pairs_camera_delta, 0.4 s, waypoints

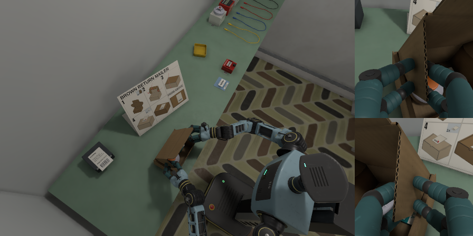R 52 93 1045, -95 10 31, 11 -79 60, 0, tips 19 -7 131, 19 5 129, -19 5 129, -19 -7 131. L -43 243 952, -52 -45 72, 77 -62 17, 0, tips 19 8 131, 19 -6 129, -19 -5 129, -19 8 131. Base. Camera 1094, 8 -45 -89

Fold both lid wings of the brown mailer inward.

R: position x=+0 y=+2 z=+2 rotation rx=+0.4 ry=-0.6 rz=-0.6 thumb thumb_x=+0 thumb_y=+29 thumb_z=-20 index index_x=+0 index_y=-33 index_z=-25 middle middle_x=+0 middle_y=-33 middle_z=-24 ring ring_x=+0 ring_y=+37 ring_z=-31 | L: position x=+1 y=+1 z=+1 rotation rx=+0.0 ry=+0.0 rz=+1.0 grip=+19 thumb thumb_x=+0 thumb_y=+13 thumb_z=+0 index index_x=+0 index_y=-14 index_z=+2 middle middle_x=+0 middle_y=-14 middle_z=+1 ring ring_x=+0 ring_y=+12 ring_z=-1 | base forward=+0 left=+0 turn_left=+0.0
